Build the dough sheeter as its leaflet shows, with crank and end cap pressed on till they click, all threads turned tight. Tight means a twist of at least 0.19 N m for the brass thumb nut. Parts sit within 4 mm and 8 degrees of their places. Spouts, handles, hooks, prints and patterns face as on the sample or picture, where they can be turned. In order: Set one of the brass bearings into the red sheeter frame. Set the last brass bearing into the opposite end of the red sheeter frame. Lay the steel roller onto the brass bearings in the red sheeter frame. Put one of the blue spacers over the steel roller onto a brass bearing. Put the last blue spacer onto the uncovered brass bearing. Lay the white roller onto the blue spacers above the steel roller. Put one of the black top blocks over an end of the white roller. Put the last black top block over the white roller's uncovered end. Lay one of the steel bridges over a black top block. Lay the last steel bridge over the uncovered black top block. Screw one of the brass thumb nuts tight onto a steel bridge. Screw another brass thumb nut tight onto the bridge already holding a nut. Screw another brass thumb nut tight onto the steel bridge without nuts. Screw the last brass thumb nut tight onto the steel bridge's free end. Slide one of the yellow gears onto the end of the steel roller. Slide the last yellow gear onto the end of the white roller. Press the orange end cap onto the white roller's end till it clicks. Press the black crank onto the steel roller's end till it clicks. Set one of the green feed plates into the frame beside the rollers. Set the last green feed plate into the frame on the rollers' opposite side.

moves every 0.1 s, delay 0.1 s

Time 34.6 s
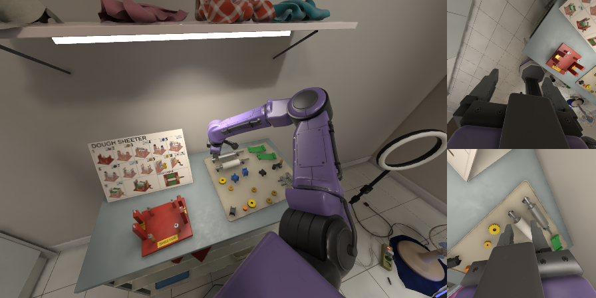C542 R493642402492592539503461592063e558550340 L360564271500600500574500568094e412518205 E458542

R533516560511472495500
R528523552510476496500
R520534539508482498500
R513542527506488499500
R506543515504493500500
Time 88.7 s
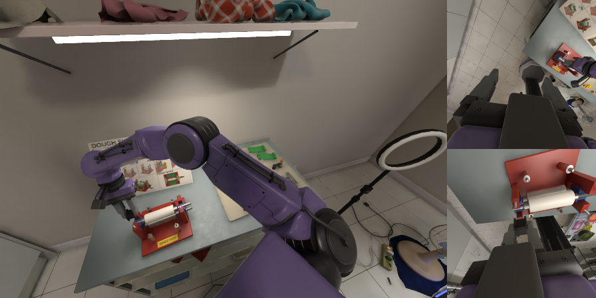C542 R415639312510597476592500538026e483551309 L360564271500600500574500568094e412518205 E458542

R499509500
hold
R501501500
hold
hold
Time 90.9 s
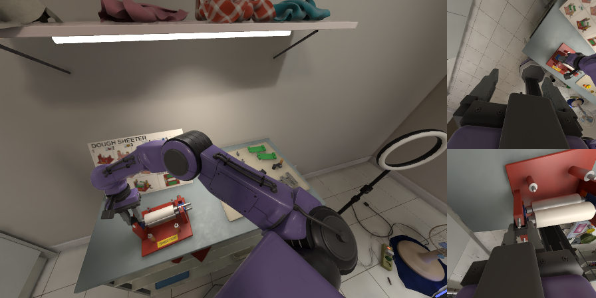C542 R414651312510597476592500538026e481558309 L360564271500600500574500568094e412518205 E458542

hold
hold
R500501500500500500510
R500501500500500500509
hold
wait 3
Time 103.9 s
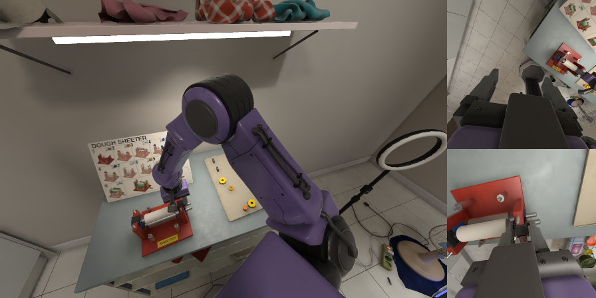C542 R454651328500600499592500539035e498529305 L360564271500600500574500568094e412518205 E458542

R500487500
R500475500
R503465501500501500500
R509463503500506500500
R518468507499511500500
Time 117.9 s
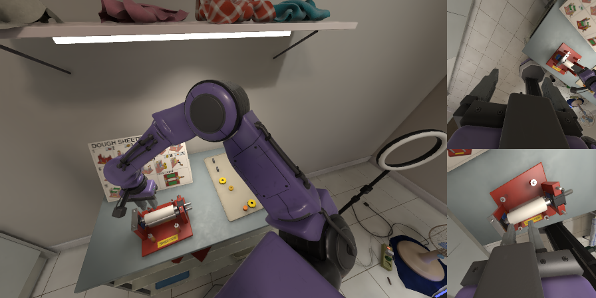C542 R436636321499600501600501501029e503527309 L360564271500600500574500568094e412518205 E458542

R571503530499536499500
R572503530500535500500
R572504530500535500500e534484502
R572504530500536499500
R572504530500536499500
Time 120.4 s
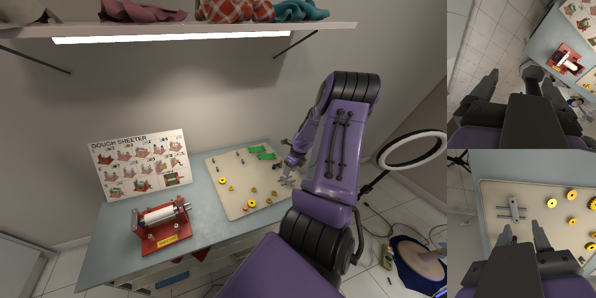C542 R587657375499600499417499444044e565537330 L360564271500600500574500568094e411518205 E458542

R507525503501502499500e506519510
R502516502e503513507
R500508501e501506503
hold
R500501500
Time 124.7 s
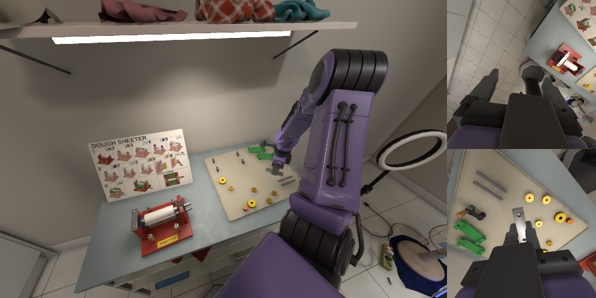C542 R556645367501600500473500404020e551521319 L360564271500600500574500568094e412518205 E458542

R426492477500454501500
R426492476500454501500
R426492476500455501500
R426492475499454500500e481494491
R426492474499454500500
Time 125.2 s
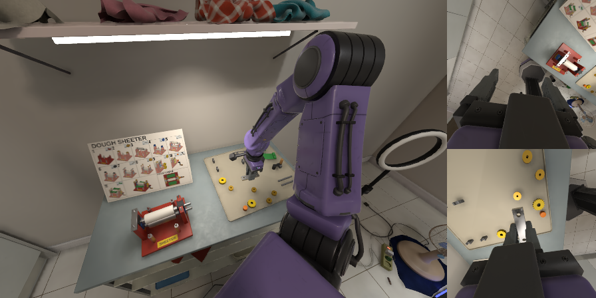C542 R524642357501600500540500409020e540516314 L360564271500600500574500568094e412518205 E458542

R427492474499454501500
R427492473499455501500
R427492472499455501500
R427492471500455501500e479504502
R427492471500455501500e480506504
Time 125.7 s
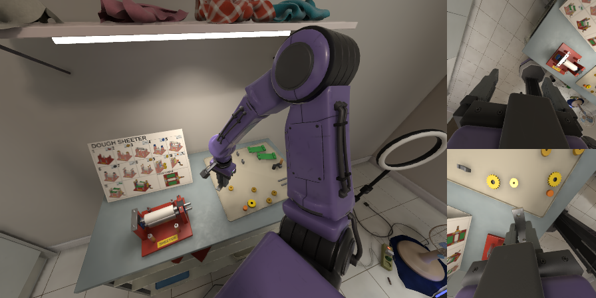C542 R493638345501600500589499455020e530516312 L360564271500600500574500568094e412518205 E458542

R429492471500455501500
R432492472499457501500
R436493473499460501500
R444495476499465501500
R452499479500470501500
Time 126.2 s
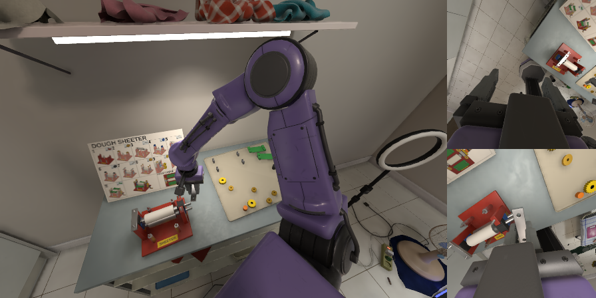C542 R467636334501600501599499511020e522519313 L360564271500600500574500568094e412518205 E458542

R464506485499478501500
R475514489500485501500e482515509
R487516495500492501500e487513509
R494514497500496501500e491509505
hold
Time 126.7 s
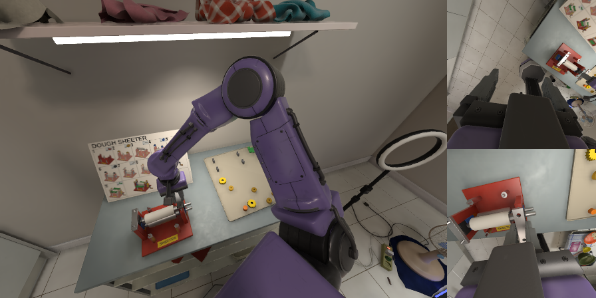C542 R454640328500600501592500538020e513525316 L360564271500600500574500568094e412518205 E458542

R500503500
hold
hold
R500500500
hold
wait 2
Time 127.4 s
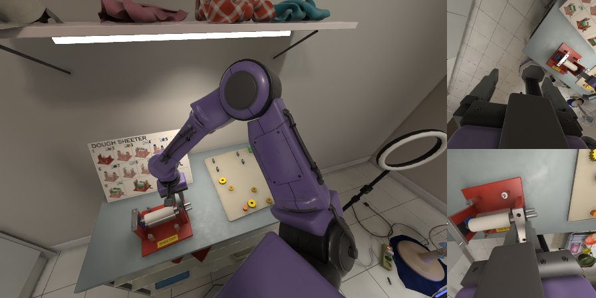C542 R454641328500600500592500539020e512526316 L360564271500600500574500568094e412518205 E458542

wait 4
R500501500
R501504499
R501506499
R501506500
R500507500
R500508500
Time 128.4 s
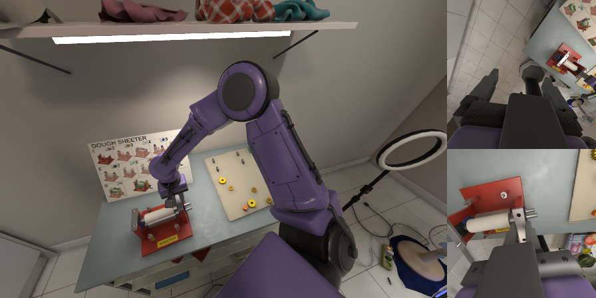C542 R454643328500600500592500539020e511527317 L360564271500600500574500568094e412518205 E458542

R500509500
R500509500
R500508500
R500506500
hold
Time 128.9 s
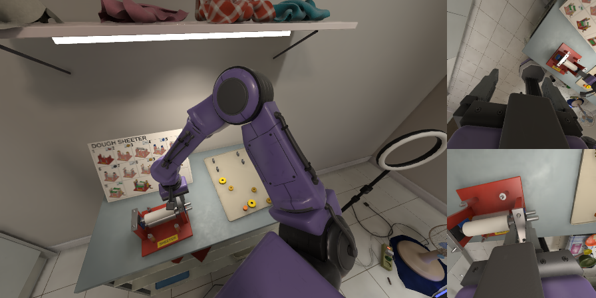C542 R454647328500600500592500539020e508529317 L360564271500600500574500568094e412518205 E458542

hold
R500501500501500500510
R500501500500500500509
hold
R500500499500500500500
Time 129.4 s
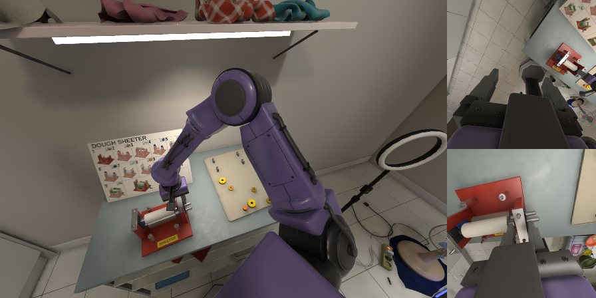C542 R454648328500600501592500539029e508529317 L360564271500600500574500568094e412518205 E458542

hold
hold
hold
hold
R500495501
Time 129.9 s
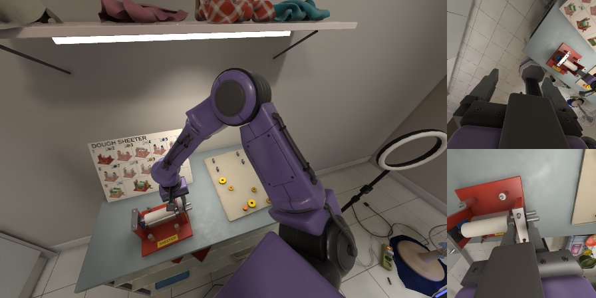C542 R454648328500600501592500539029e508529317 L360564271500600500574500568094e412518205 E458542

R501488501
R502477501
R505469501500499500500
R512470505500497500500
R522477510500494500500e532488505
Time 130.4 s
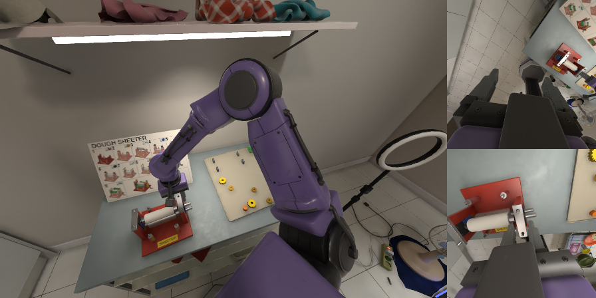C542 R455640329500600501592500539029e512526316 L360564271500600500574500568094e412518205 E458542

R537489516500490500500e538493512
R548498521500488500500e544496515
R558505525500485500500e549499516
R564507527500484499500e554503515
R567508528500483499500
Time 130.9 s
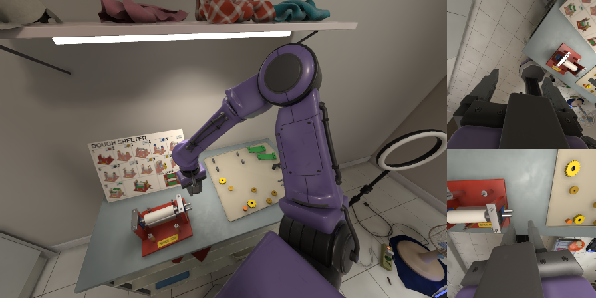C542 R476637338499600501583501556029e534523321 L360564271500600500574500568094e412518205 E458542

R568509528500483499500
R569511528500482499500
R569512527500482499500e559515503
R569513527500482499500e559517500
R568514527500483499500e549514495
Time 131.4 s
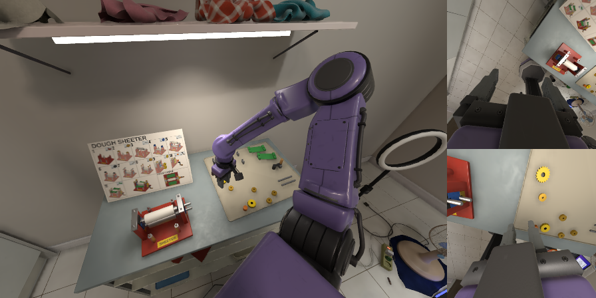C542 R506641350499600500565501576029e561528324 L360564271500600500574500568094e412518205 E458542

R568515527500483499500e532505490
R567516526501483498523e512497489
R561520523501485498500e500495495
R553525521501487499500e492499504
R541534516501490499500e486507515
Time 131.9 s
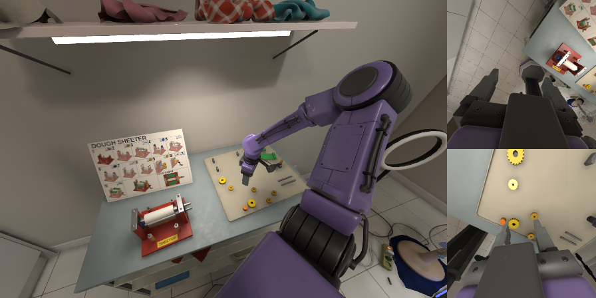C542 R531648359499600499546501589052e570529321 L360564271500600500574500568094e411518205 E458542

R529540513501493499500e486515521
R517539507e488520523
R508534504
R503524501
R501515500
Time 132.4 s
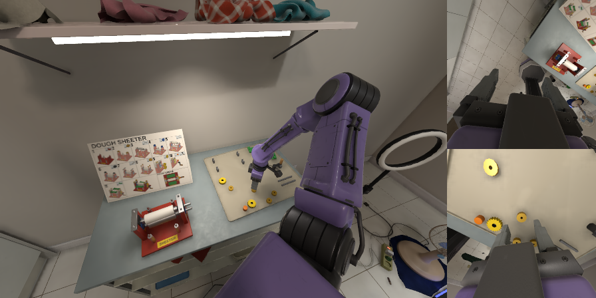C542 R541666363500600500539500592052e565537330 L360564271500600500574500568094e412518205 E458542

R500507500
hold
R501501500500499500500
hold
R500500500
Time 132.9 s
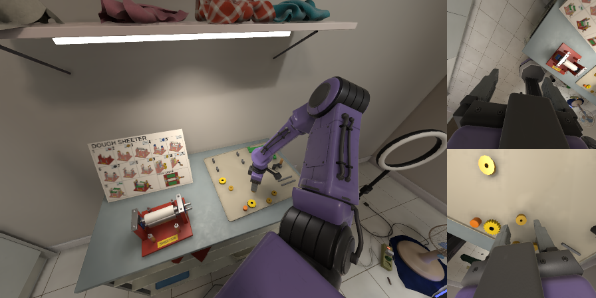C542 R541668363500600500538500592052e564538332 L360564271500600500574500568094e412518205 E458542

hold
hold
R500505500
R500511500
R500520499
R500524499
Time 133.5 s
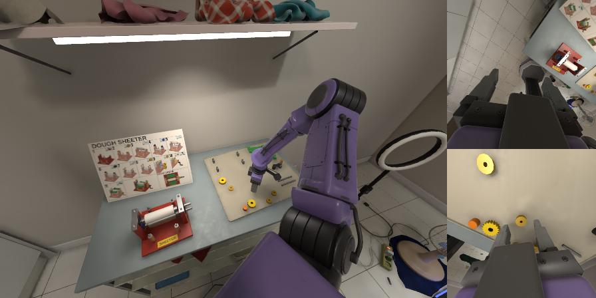C542 R541670364500600500538500593052e563539333 L360564271500600500574500568094e412518205 E458542

R500522499
R500516500
hold
R500503500
hold
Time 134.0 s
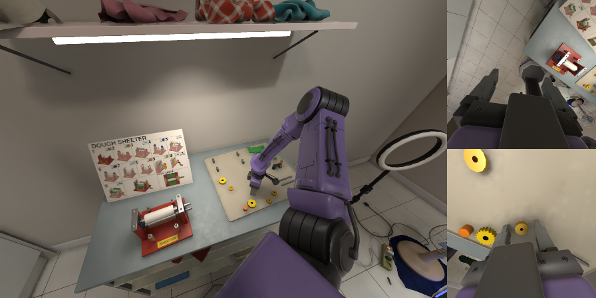C542 R541677363500600500538500592052e561545337 L360564271500600500574500568094e412518205 E458542

hold
hold
R500500500500500500460
R500500500500500500460
R500500500500500500466
hold
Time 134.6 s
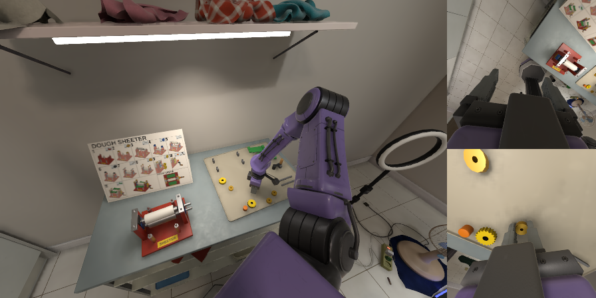C542 R541678363500600500538500592025e561545337 L360564271500600500574500568094e412518205 E458542

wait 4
R500494500
R500487500
R500472500
R499460499
R494446497500496500500
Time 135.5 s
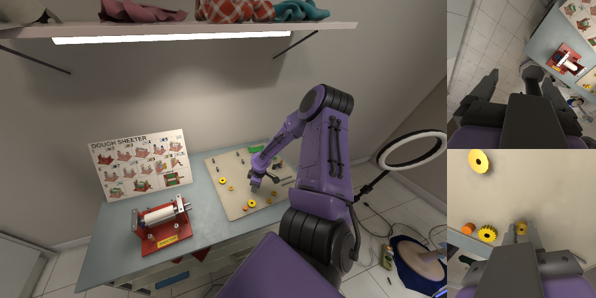C542 R541674363500600500538500593025e562542335 L360564271500600500574500568094e412518205 E458542

R487439495500490500500e501459466
R475441491500480500500e488459467
R463450487499471499500e482466473
R448463482499460499500e485480484
R437474479499451500500e489492494
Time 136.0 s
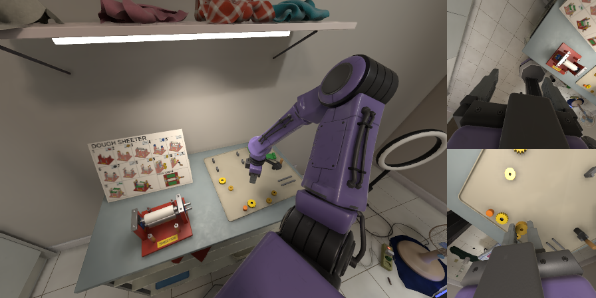C542 R534650361500600501519499598025e560525322 L360564271500600500574500568094e411518205 E458542

R432482477499446501500e490500503
R430485476499444501500e489505510
R430486476500444501500e486509515
R429486476500444501500e481511517
R428487476500444501500e475513518
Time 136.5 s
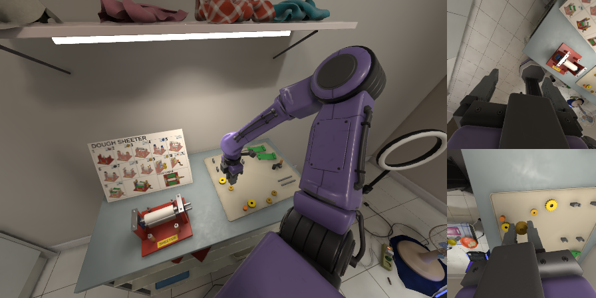C542 R502640350501600500437500578025e553525324 L360564271500600500574500568094e411518205 E458542

R428489475499444501500e469515519
R428491475499444501500e464517519
R429492475499444501500e459518517
R428493476500444501500e455520514
R428494475500444501500
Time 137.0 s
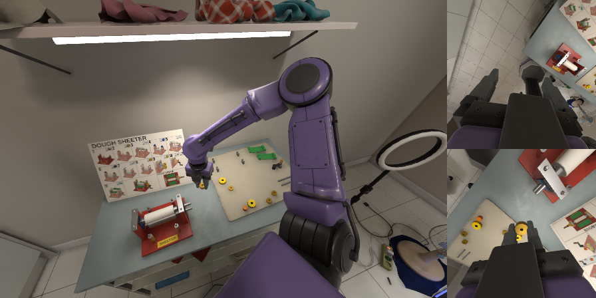C542 R474636340501600500401501512025e540530330 L360564271500600500574500568094e412518205 E458542

R428496475499444501500
R429497475499444501500
R429498476499444501500
R429499476499445501500
R433500477499447501500
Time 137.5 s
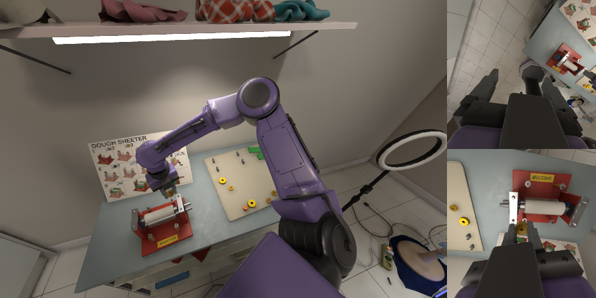C542 R444633330501600500425501433025e518540332 L360564271500600500574500568094e412518205 E458542

R437501478500451501500
R446502480500457502500e459535489
R453504483500464502500e465534488
R466511488499473501500
R476518493500481501500
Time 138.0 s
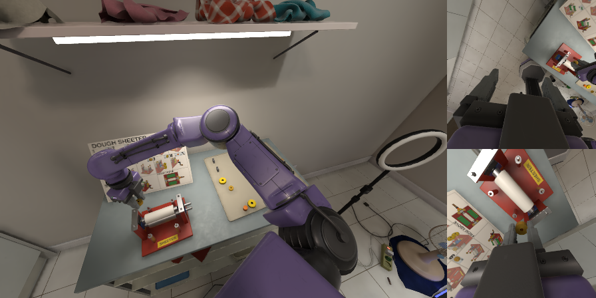C542 R418633321501600500488500401025e498555328 L360564271500600500574500568094e412518205 E458542

R487520497500490501500
R494516499
R499508500500499500500
hold
R500501500
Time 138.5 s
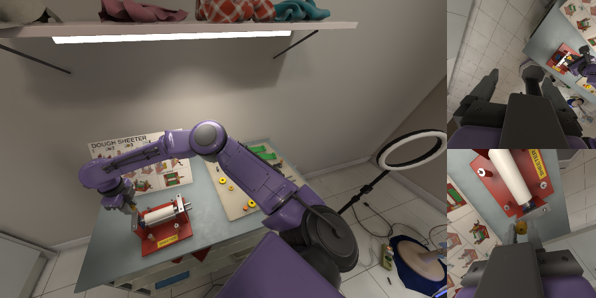C542 R411640319500600500505500400025e492562325 L360564271500600500574500568094e412518205 E458542

hold
hold
hold
hold
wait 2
R501500500
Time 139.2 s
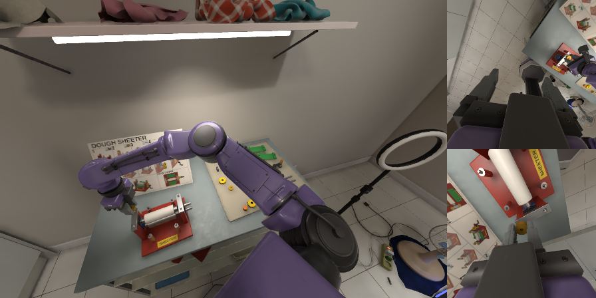C542 R411640319501600500505500400025e491562324 L360564271500600500574500568094e412518205 E458542

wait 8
R500502501
R500504501
R500506501
R500506500
R500506500
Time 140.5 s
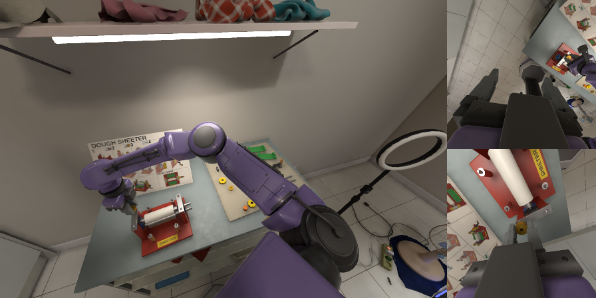C542 R411642319501600500505500400025e491563325 L360564271500600500574500568094e412518205 E458542

R501506500
R501504500
R501503500
hold
hold
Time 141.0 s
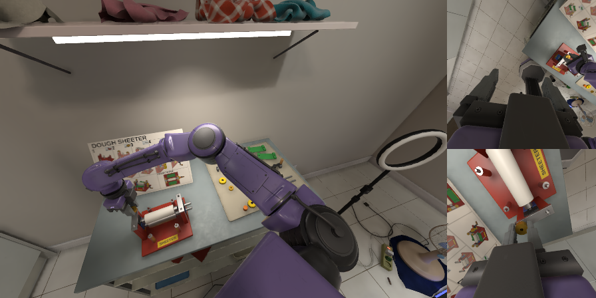C542 R411643319500600500505500400025e491564325 L360564271500600500574500568094e412518205 E458542

R501502500500500500500
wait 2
R501502500500515500500
R501502500500532500500
R501502500500550500500e497490494
R501502500500561500500
R501502500500567500500
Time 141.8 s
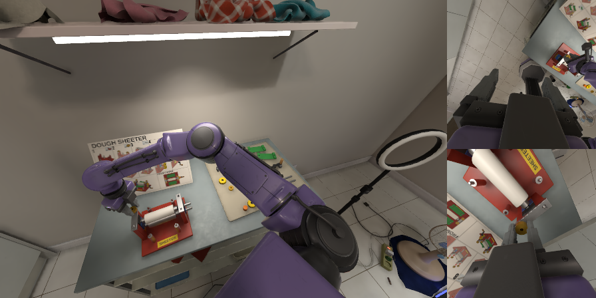C542 R411644319500600500466500406025e490561323 L360564271500600500574500568094e412518205 E458542

R501502500500569500500
R501502500500569500500e494487488
R501502500501569500500
R501502500500570500500
R501502500500570500500
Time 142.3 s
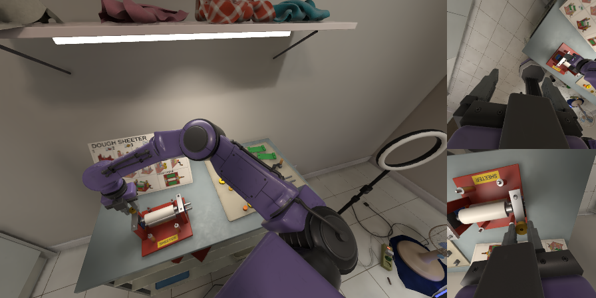C542 R411644319500600500402500481025e488554317 L360564271500600500574500568094e412518205 E458542

R501502500500570500500
R501502500500569499500
R501502500500569499500
R501502500501569499500e493493483
R501502500501569499500e495495487
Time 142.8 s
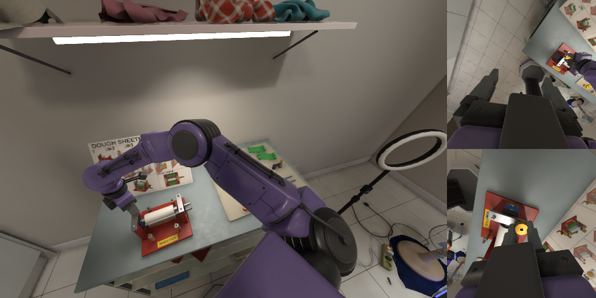C542 R411644319500600499427500568025e485550311 L360564271500600500574500568094e412518205 E458542

R501502500500569500500e495498492
R501502500500570500500e496499494
R501501500500570500500e498500497
R500501500500570500500e499501500
R500502500500569500500e500501501
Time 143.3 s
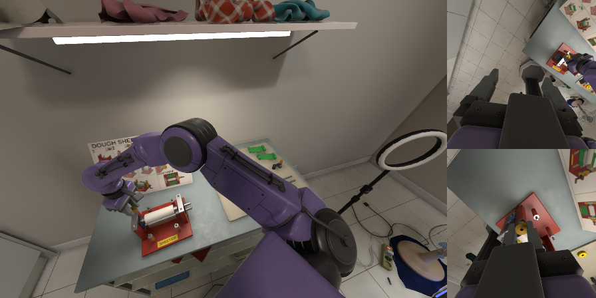C542 R411644319500600500522500598025e484548307 L360564271500600500574500568094e412518205 E458542

R501502500500569500500e500501502
R501502500500569500500e499501500
R501502500500570500500e499500499
R501501500500570500500e498500498
R501501500500569500500e499501500
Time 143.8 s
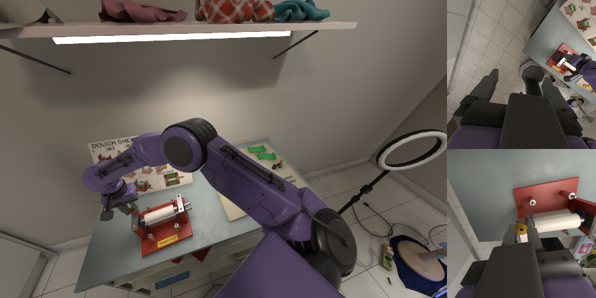C542 R411644319500600500598500520025e484548307 L360564271500600500574500568094e412518205 E458542

R501501500500568500500e498502501
R501501500500561500500e499501500
R501502500500551500510
R501502500500532500509
hold
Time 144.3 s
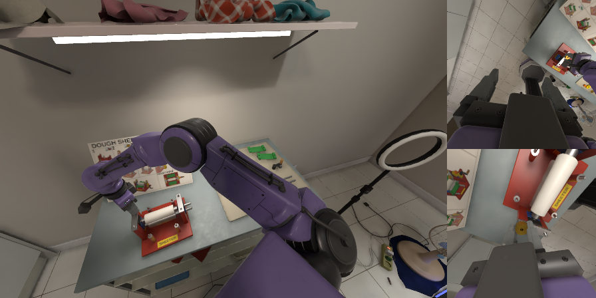C542 R411644319500600500579500439027e484548306 L360564271500600500574500568094e412518205 E458542

R500499501500504500500
R500499500
hold
hold
R500500500500485500500
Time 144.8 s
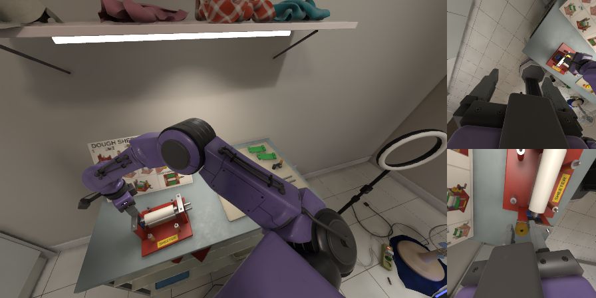C542 R411644319500600500570500429034e483548305 L360564271500600500574500568094e412518205 E458542

R500500500500469500500
R500500500500451500500e505506515
R500500500500441500500
R500500500500435500500
R500500500500433500500e507511519
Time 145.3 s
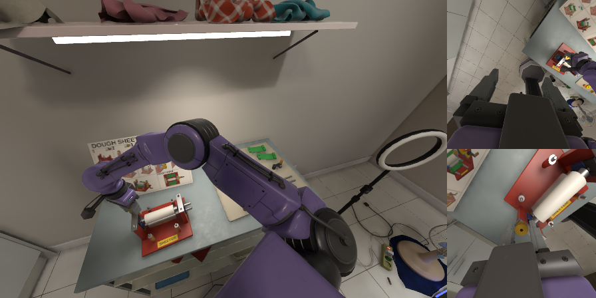C542 R411644319500600500598500480034e485549309 L360564271500600500574500568094e412518205 E458542

R500500500500432500500
R501500500500432500500
R501500500500432500500
R501500500500432499500e506515516
R500500500500432499500
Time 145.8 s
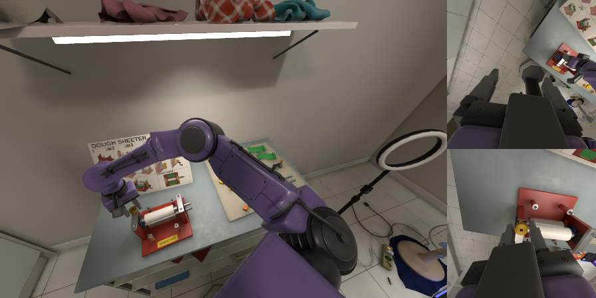C542 R411644319500600500559500581034e488555318 L360564271500600500574500568094e412518205 E458542

R500500501500432500500
R500501500499433500500
R500501499499432500500e506517512
R500500499500432500500
R500500500500432500500
